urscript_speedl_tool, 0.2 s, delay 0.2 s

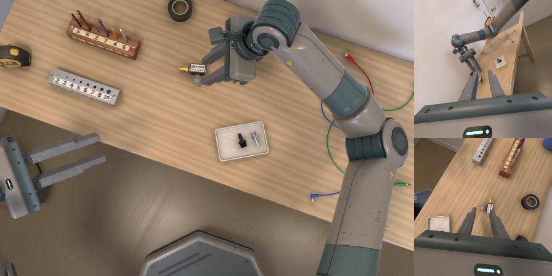R 11 897 289, -44 90 -2, 3 4 100, 40. L -197 738 89, 85 37 38, 16 51 -84, 30. Camera 1836, 1 99 15, 100 -1 0

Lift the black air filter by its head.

speedl(in_tool([-0.015, 0.001, 0.076, 0.00, 0.00, 0.00]), a=5) # right
rq_move(176) # right
speedl(in_tool([0.000, 0.000, 0.000, 0.00, 0.00, 0.00]), a=5) # left
rq_move(196) # left
